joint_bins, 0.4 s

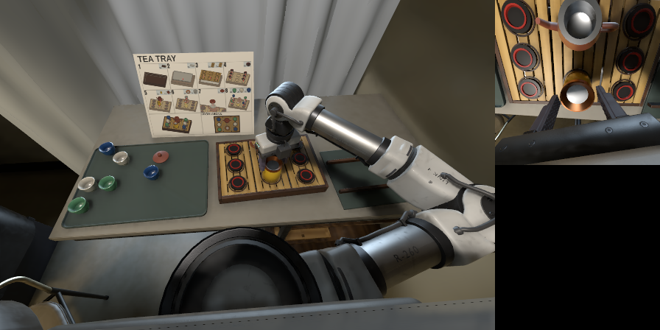R joints 82 90 -85 130 -86 94 -150, 593 -107 113, 1 0 -100, 31 -95 0, 66. Torso joints 623. Base. Camera 242 -5 604, 58 -4 -82, -6 -100 0

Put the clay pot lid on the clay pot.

127 131 134 127 135 131 129 163 128 128 128 128
